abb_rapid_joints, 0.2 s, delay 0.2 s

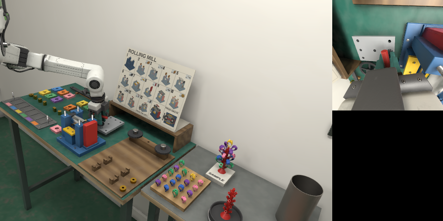R joints -67 69 103 97 -59 -75 32, 783 107 79, 17 5 -98, -92 -36 -17, 17. Torso joints 566. Base. Camera 179 -851 741, 66 59 -46, 71 -70 12
MoveAbsJ [-66.9,69.3,103.0,97.5,-59.2,-74.6,32.0], vmax, fine, tool0;
g_MoveTo 16.8;
Set_torso [565.6];
Set_base [0.0,0.0,0.0];

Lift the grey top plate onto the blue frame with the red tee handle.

MoveAbsJ [-66.7,71.1,98.1,101.9,-60.2,-82.2,17.4], vmax, fine, tool0;
g_MoveTo 0.0;
